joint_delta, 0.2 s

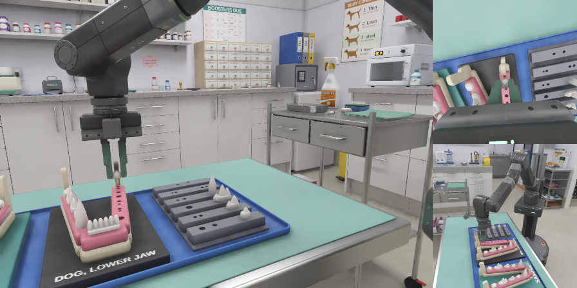R joints 7 66 47 0 67 -127, 732 -147 94, 0 0 -100, -87 -50 0, 16. Torso joints 401. Base. Camera 422 377 269, 18 -96 -21, -98 -18 -2

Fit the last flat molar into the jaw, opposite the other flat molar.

R500502501500497500484 B500500500
